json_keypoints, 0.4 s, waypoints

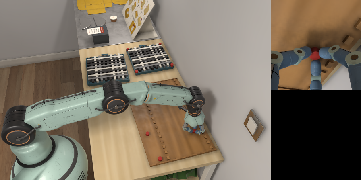R -560 -523 27, -12 -12 -99, -71 -69 17, 15, tips 0 -17 145, 13 7 144, -14 8 145. Base. Camera -702 254 1073, 37 -59 -72, -85 -53 0
{"arm": {"points": [-546.0, -508.8, 145.5, -547.8, -510.8, 24.3, -572.8, -535.1, 30.2], "thumb": [0.0, -16.8, 145.0], "index": [12.5, 7.1, 144.4], "middle": [-13.6, 7.9, 144.5]}, "base": [0.0, 0.0, 0.000]}

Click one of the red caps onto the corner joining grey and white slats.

{"arm": {"points": [-534.7, -497.7, 145.9, -535.2, -498.4, 24.3, -562.7, -525.3, 30.8], "thumb": [0.0, -17.9, 146.4], "index": [14.9, 8.8, 146.8], "middle": [-15.6, 8.6, 146.6]}, "base": [0.1, -0.1, 0.000]}
